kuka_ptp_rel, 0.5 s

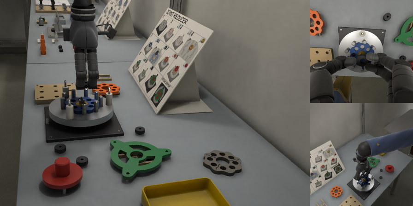R joints 1 130 9 129 -69 35 -114, 493 -485 115, 0 -1 -100, -30 -95 1, 23, tips 0 -24 158, 15 21 160, -15 21 160. Torso joints 410. Base. Camera 140 -1259 450, 56 72 -41, 81 -58 8

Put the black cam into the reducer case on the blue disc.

PTP_REL {A1 -0.12, A2 -0.66, A3 -0.07, A4 1.42, A5 0.48, A6 -1.09, A7 1.20}
GRIP(8.1)
